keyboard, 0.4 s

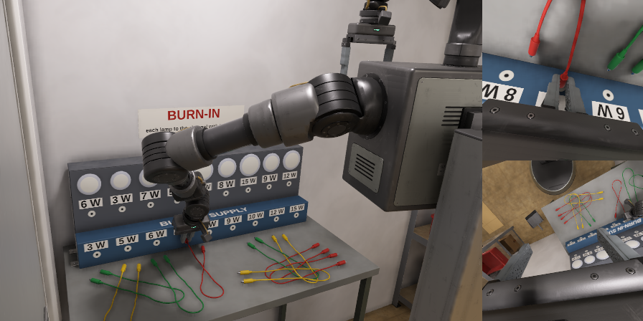R 331 77 1012, 0 100 0, -97 0 -23, 110. L -154 662 1116, -23 87 44, -89 0 -45, 11. Base. Camera 712, 2 32 95, 100 -5 0

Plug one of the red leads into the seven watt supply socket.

L> w2 x11
